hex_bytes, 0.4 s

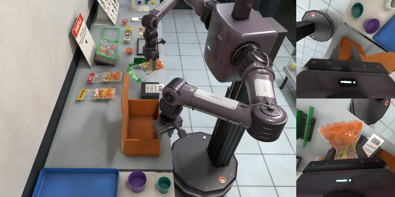R 32 937 1215, 3 99 -10, 56 -10 -82, 60. L 84 837 603, -4 100 9, -90 0 -44, 36. Base. Camera 1078, 1 71 70, 100 -2 0

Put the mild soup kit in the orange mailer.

72D93F6338DF87E2E2768800800800800800800ABE800800800
